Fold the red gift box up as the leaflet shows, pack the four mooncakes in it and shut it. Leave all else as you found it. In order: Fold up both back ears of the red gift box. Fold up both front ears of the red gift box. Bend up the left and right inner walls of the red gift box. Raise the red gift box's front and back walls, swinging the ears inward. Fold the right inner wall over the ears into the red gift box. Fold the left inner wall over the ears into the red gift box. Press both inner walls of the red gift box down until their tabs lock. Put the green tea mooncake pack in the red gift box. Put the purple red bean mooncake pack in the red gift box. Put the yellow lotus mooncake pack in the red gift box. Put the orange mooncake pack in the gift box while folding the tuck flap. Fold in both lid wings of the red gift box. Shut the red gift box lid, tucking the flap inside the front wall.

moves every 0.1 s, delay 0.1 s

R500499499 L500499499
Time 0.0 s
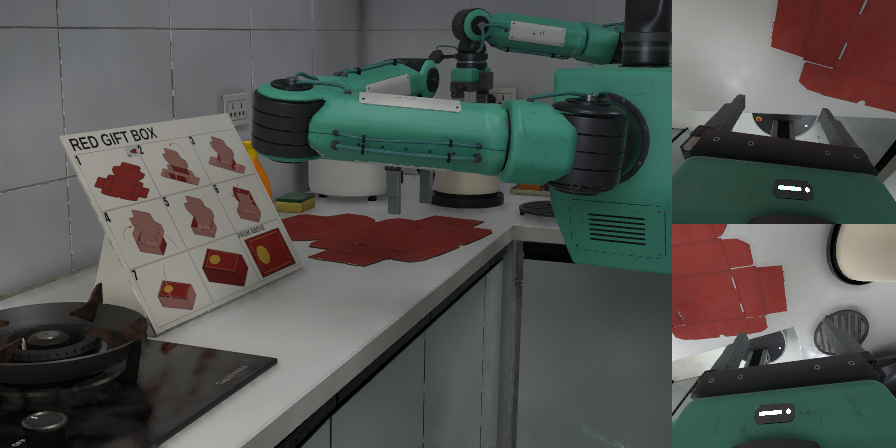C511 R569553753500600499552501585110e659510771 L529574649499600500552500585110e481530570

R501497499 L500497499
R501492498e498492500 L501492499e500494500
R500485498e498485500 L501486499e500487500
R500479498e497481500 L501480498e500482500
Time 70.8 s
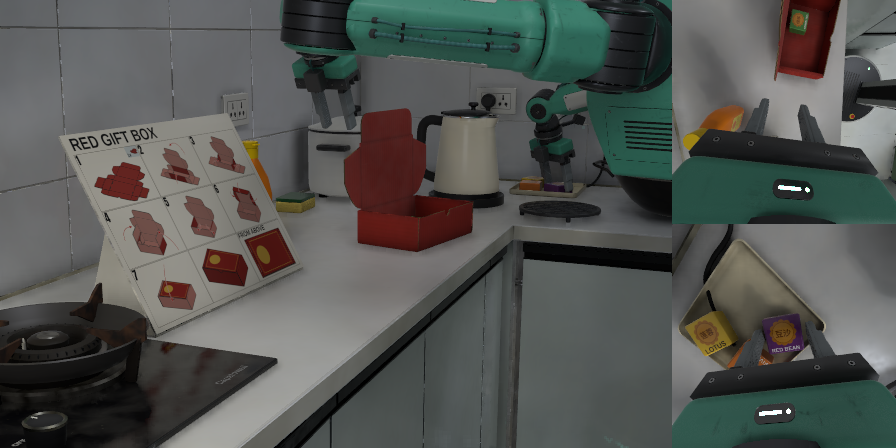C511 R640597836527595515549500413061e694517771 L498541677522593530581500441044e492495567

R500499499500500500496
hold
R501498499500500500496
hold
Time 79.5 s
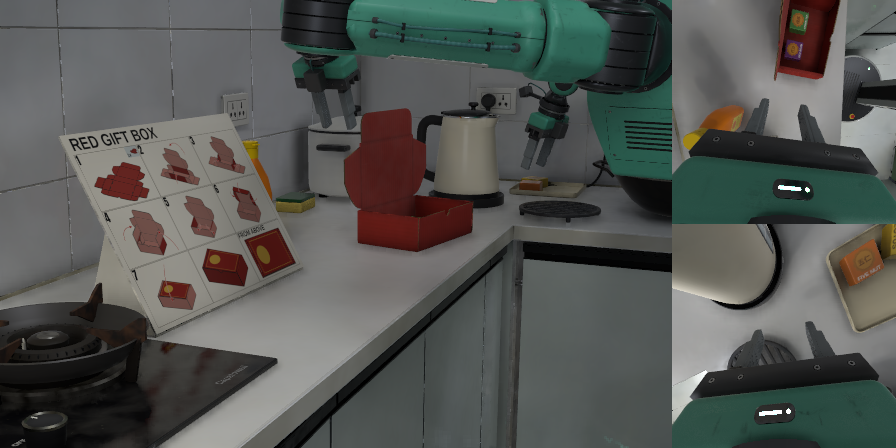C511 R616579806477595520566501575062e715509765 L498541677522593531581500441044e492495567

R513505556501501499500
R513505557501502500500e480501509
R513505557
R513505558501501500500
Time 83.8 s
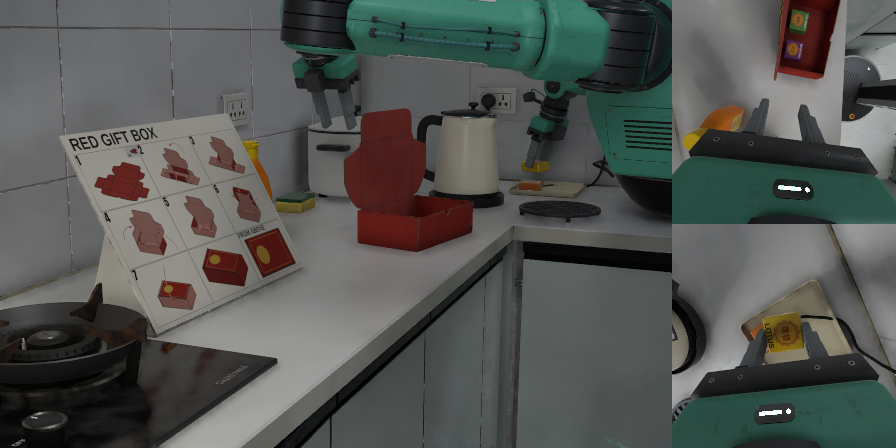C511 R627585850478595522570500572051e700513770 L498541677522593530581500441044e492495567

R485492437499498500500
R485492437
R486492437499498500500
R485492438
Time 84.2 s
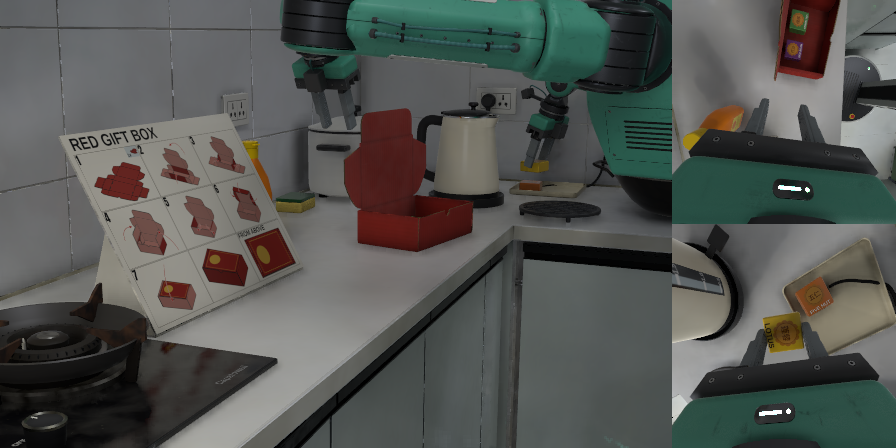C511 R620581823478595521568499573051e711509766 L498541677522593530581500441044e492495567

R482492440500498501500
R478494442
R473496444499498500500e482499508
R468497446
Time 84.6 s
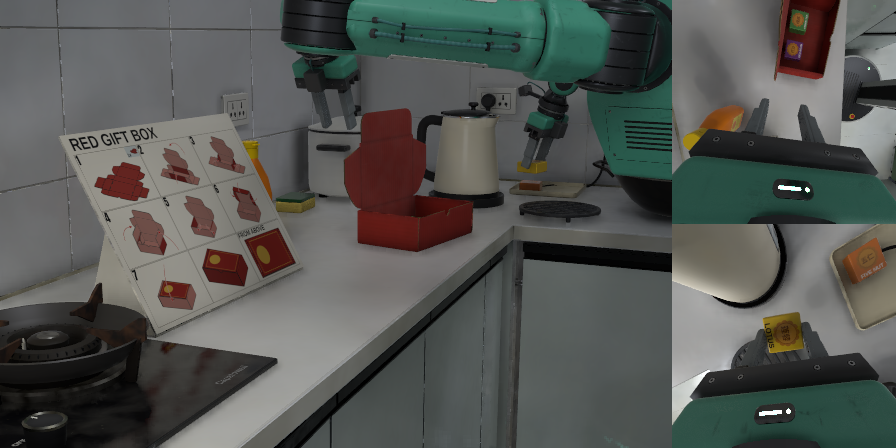C511 R612578797477595521567500575051e714509765 L498541677522593530581500441044e492495567

R463497448499498500500
R462498450499498500500
R460498450500498500500
R460498452500498500500e449504511
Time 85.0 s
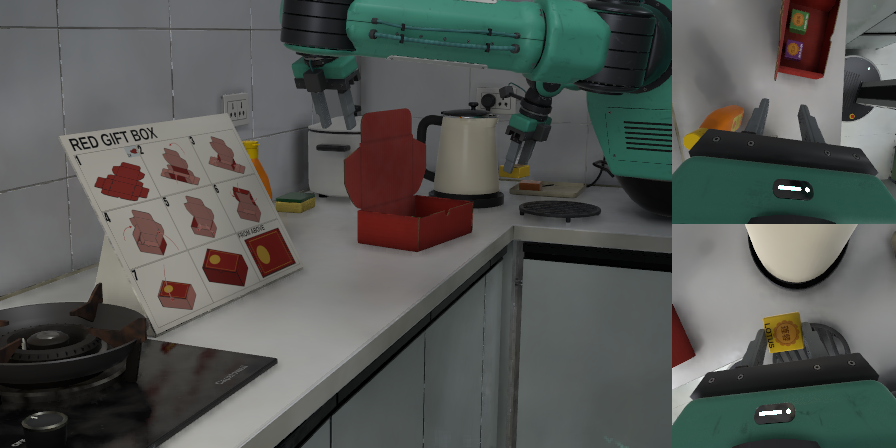C511 R596578774477595520565500576051e701510770 L498541677522593530581500441044e492495567

R460498451500498500500e445502509
R460498450500498500500e442504506
R462499451500498500500e442506502
R461498451500498501500e440505498
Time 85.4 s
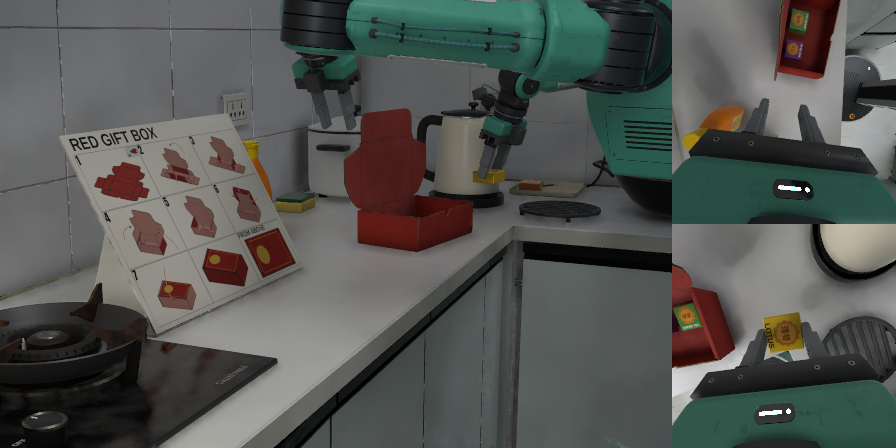C511 R578577753477595519562499578051e677512774 L498542677522593530581500441044e492495567

R463499450499498501500e441506494
R464500449e440506490
R465501448500499500500
R466501447
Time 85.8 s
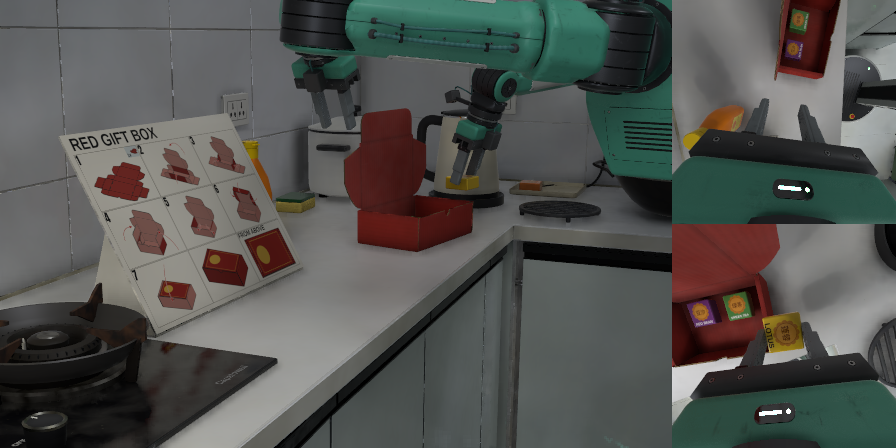C511 R561577731476595518561500580051e651514772 L498541677522593530581500441044e492495567

R467501448500499501500
R468502447e445506474
R468502448500499500500e446504470
R474501458500499500500e458505473
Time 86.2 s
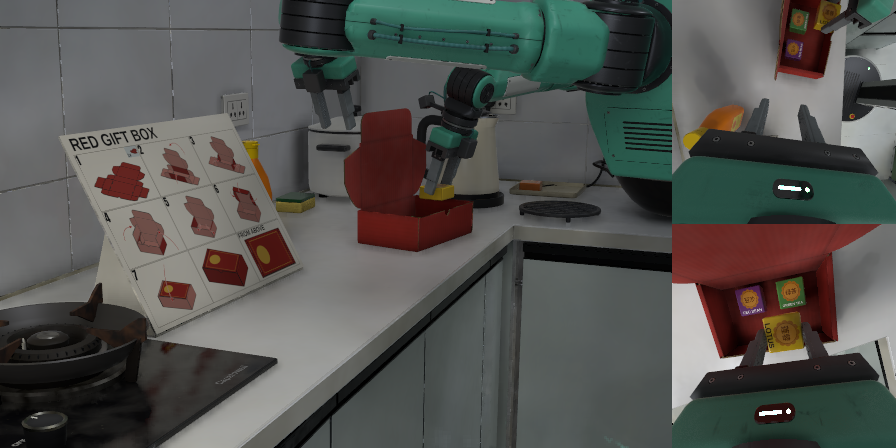C511 R545579708475595518560500580051e625518762 L498541677522593530581500441044e492495567

R488500479e481502487
Re496500497
hold
hold
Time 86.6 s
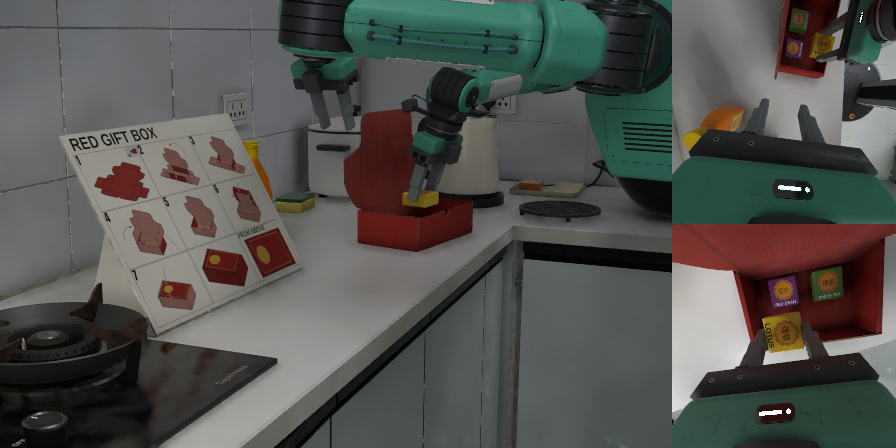C511 R538579697475595518559500581051e614518755 L498542677522593531581500441044e492495567

R501499499
R501501499
R500513501
R499528503
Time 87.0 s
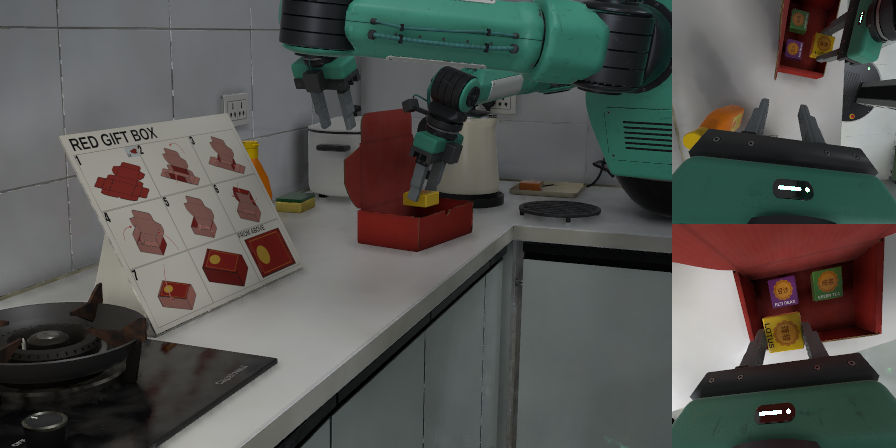C511 R538579697475595518559500581051e614518755 L498541677522593531581500441044e492495567

R499535503500501500500
R500534502
R500525501
R501514500e500507498
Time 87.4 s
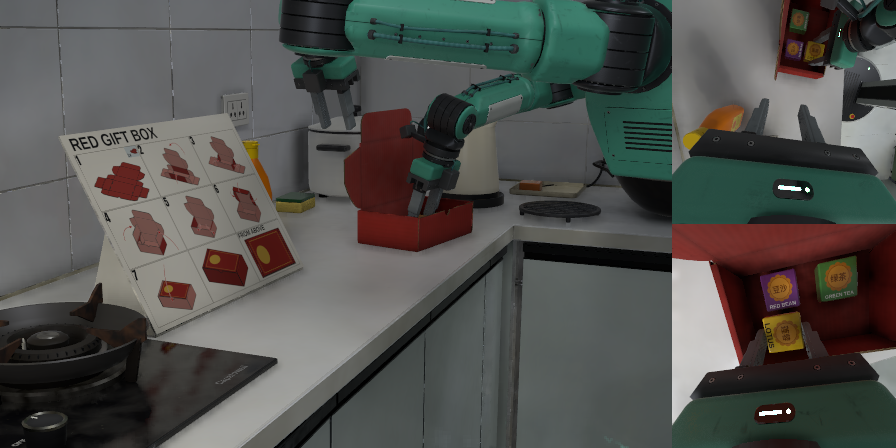C511 R537594698476595518560500580051e614527753 L498541677522593531581500441044e492495567

R502506500e500501500
hold
hold
hold
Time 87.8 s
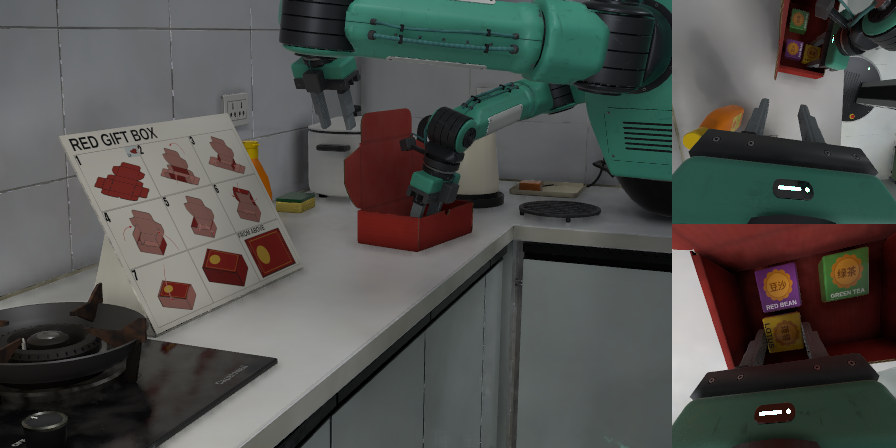C511 R537598698476595518560500580051e614528753 L498541677522593531581500441044e492495567

hold
hold
R501499501
hold
R502499501
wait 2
R501499500500500500511
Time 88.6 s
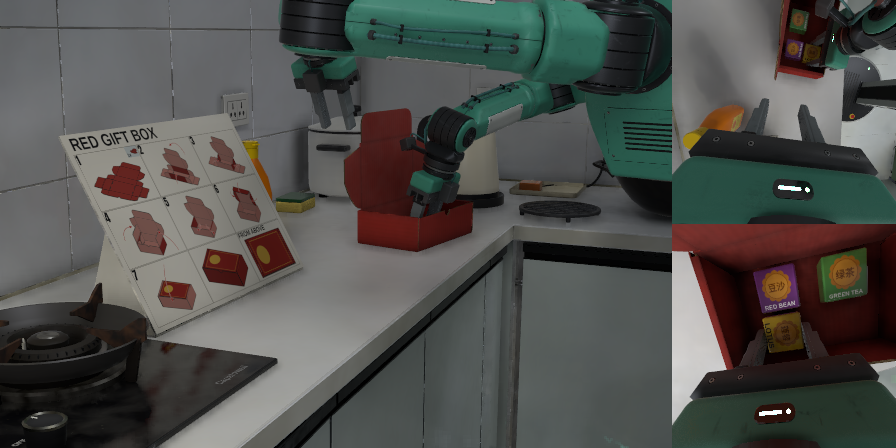C511 R538598698476595518560500580051e614528753 L498541677522593531581500441044e492495567

hold
hold
hold
R501497500
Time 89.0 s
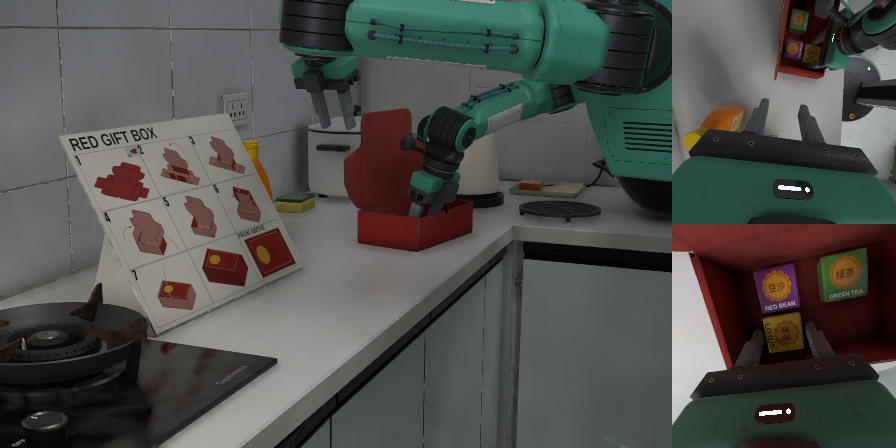C511 R537598698476595518560500580062e614528753 L498541677522593531581500441044e492495567

R502479499
R504459500
R511457509e509475512
R518467521500499500500
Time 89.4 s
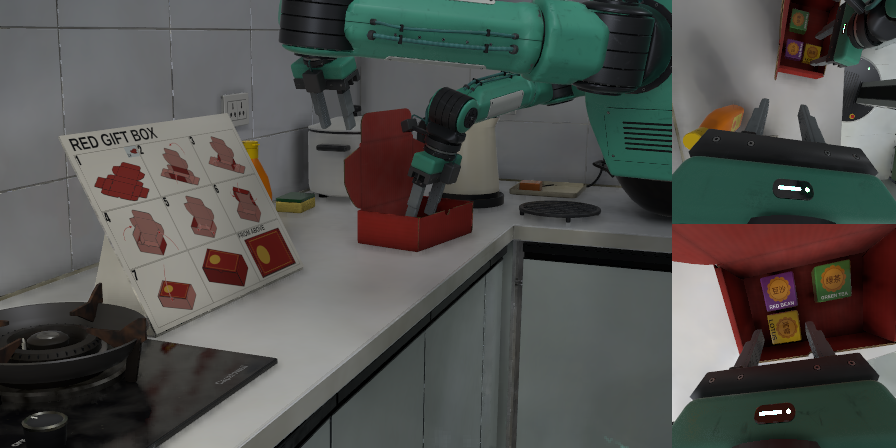C511 R538586698476595518560500580062e615524754 L498541677522593531581500441044e492495567

R526481536
R533490548500499500500
R536494553500498500500e559492528
R536496553500498500500e559490523
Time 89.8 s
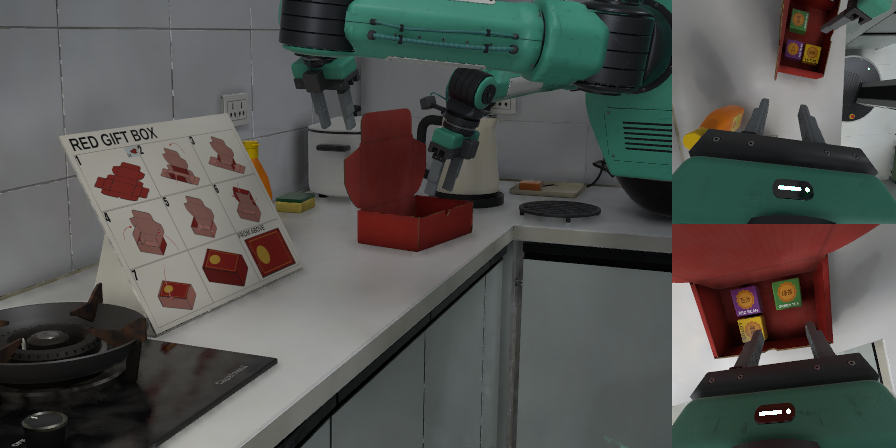C511 R550579716475595518558500581062e630517764 L498541677522593531581500441044e492495567

R536496550500498500500e559491518
R537497550500498500500e560494513
R538497550501498500500e560494509
R539498550501498500500e561495505
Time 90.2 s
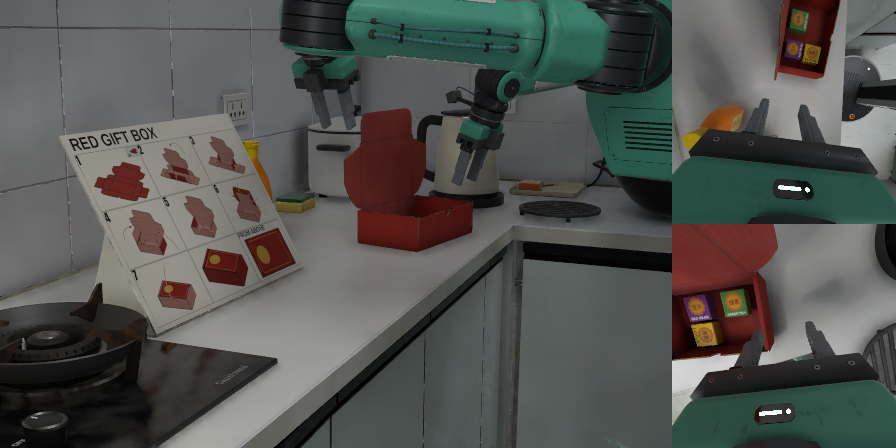C511 R567577738474595517555500583062e658513773 L498541677522593531581500441044e492495567

R540499549500497500500e558495500
R540500547500497500500e557494497
R540500547500497500500e552496493
R540500547500496499500e550496491
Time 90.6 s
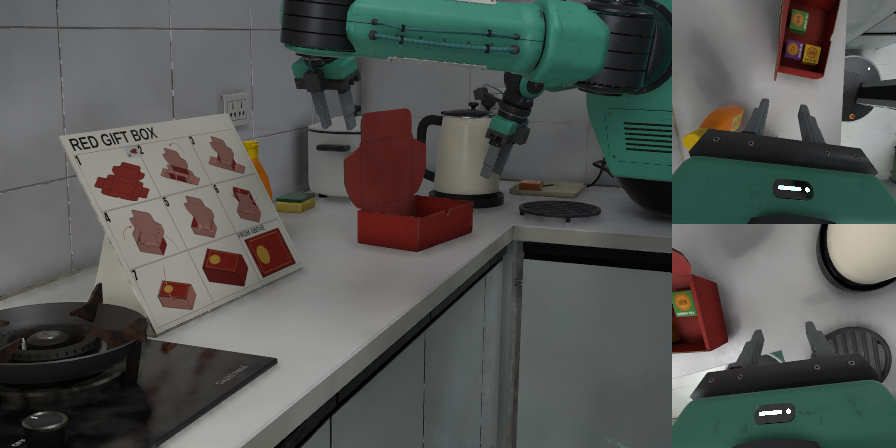C511 R584578760473595515551500586062e685511773 L498542677522593531581500441044e492495567

R541500548501497500500e544494489
R540500547501497500500
R538500548501497500500
R536502550500497500500
